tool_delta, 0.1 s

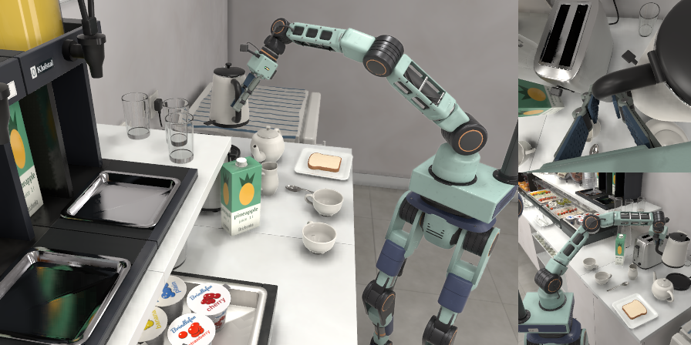R -55 583 1467, -52 82 -23, -31 7 95, 20. Camera 873, 2 50 87, 100 -3 0

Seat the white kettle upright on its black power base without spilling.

R504533537494502502480
